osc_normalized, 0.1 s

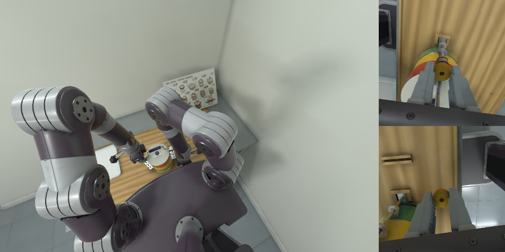R 215 -105 103, 1 0 -100, -100 -7 0, 24. L 319 95 203, 0 0 -100, 100 -3 0, 25. Base. Camera 3 -32 886, 47 -24 -85, -45 -89 0

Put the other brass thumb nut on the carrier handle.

[0.060, 0.020, 0.152, 0.006, 0.001, -0.024, 0.60, 0.000, 0.000, 0.000, 0.000, 0.000, 0.000, 0.59, 0.000, 0.000, 0.000]
